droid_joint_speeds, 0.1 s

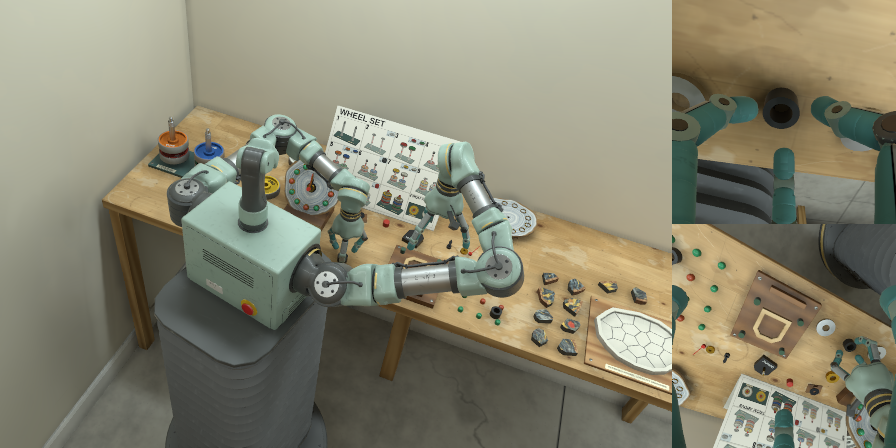R joints 136 63 -103 117 -108 134 87, 355 -327 312, 0 0 -100, -17 99 0, 142, tips 0 -82 147, 71 41 147, -71 41 147. L joints 92 3 -100 105 -120 95 35, 386 -67 44, -1 0 -100, 79 -61 -1, 46, tips 0 31 147, 27 -15 146, -27 -16 146. Torso joints 363. Base. Camera -772 -624 1409, 64 33 -70, 54 -84 10

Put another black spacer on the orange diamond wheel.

[0.00, 0.00, 0.00, 0.00, 0.00, 0.00, 0.00, 0.00, 0.000, 0.000, 0.000, 0.000, 0.000, 0.000, 0.000, 0.000, 0.000, -0.09, -0.01, -0.07, -0.02, -0.08, -0.06, 0.03, 0.67, 0.000, 0.000, 0.000, 0.000, 0.000, 0.000, 0.000, 0.000, 0.000, 0.000, 0.000, 0.000, 0.00]
